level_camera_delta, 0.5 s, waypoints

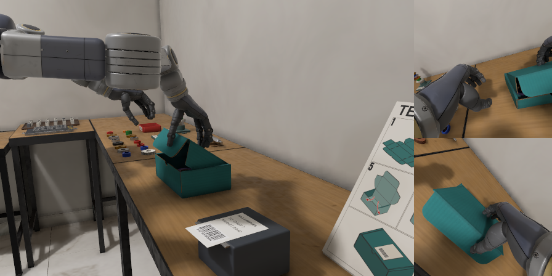R -65 204 974, -16 99 -7, 79 17 59, 90, tips 15 -5 124, 21 100 125, 4 99 125, -13 100 122, -28 99 105. L -215 157 1162, 41 90 -15, -78 27 -56, 45, tips 15 -17 125, 21 -77 125, 4 -77 126, -13 -77 122, -28 -79 110. Base. Camera 1095, -1 20 98, 100 3 0

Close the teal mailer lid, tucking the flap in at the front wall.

R501507500504500492499t499500500i500500500m500500500r500500500l500500500 L500500500500500500501t500500500i500500501l500500500 B500500500
